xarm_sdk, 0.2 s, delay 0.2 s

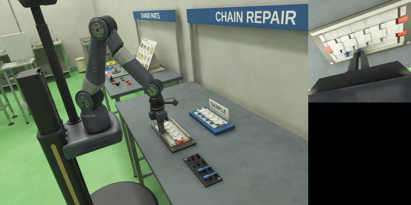R 340 -221 31, 0 -1 -100, 0 -100 1, 10. Base. Camera 58 -1118 614, 26 87 -41, 92 -35 -15
arm.set_servo_cartesian([339.7, -220.6, 30.6, 179.7, 0.1, 0.1])
arm.set_gripper_position(75)
base.move(0.0, 0.0, 0.0)

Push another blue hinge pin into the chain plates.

arm.set_servo_cartesian([350.7, -221.1, 30.3, 179.6, -0.4, 0.2])
arm.set_gripper_position(168)
base.move(-0.1, 0.2, 0.0)
